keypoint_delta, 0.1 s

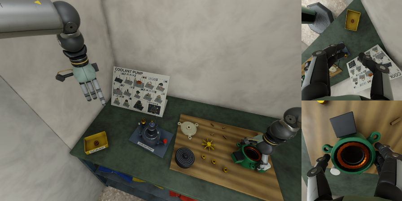R 534 698 295, 1 100 -1, 5 1 100, 114, tips 0 -67 145, 23 64 147, 0 65 147, -23 65 147. L -260 401 447, 0 100 0, -51 0 86, 35, tips 0 27 145, 23 -26 146, 0 -26 146, -23 -103 129. Base. Head -1 45. Camera 1626, 0 71 70, 100 0 0

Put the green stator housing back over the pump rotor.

R500500500501500518499499483t500510500i500489500m500489500r500489500 L500500500t500500500i500500500m500500500r500500500 B500500500
